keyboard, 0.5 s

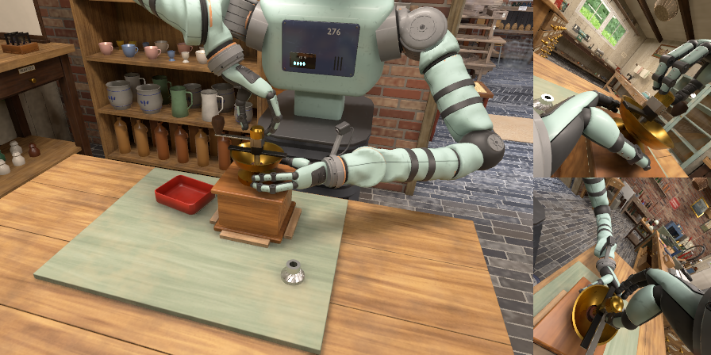R -13 268 640, -1 100 0, 92 1 -38, 34, tips 13 16 105, 20 63 105, 6 63 105. L 6 352 631, -93 4 36, 37 0 93, 81, tips 13 10 103, 18 -89 104, 3 -90 105. Base. Camera 488, 1 51 86, 100 -2 0

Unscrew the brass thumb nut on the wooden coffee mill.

R> f5 e2 L> a19 f2 w8
